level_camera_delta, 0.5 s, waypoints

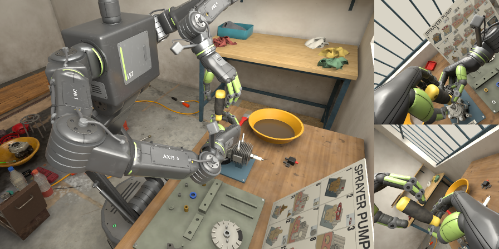R 93 435 618, -22 2 98, 97 8 22, 18, tips 15 29 124, 25 62 125, 6 63 125, -10 43 56, -22 42 51. L 88 375 624, 0 100 1, -82 -1 57, 49, tips 15 -15 124, 21 -79 125, 4 -79 125, -13 -79 122, -28 -80 110. Base. Camera 1476, -1 60 80, 100 2 0

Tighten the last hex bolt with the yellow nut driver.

R500499498500500500485t503527490i497486495m499485493r500500500l500500500 L500500500500500500499t500499500i501501499m500500500r500499500l500500500 B500500500
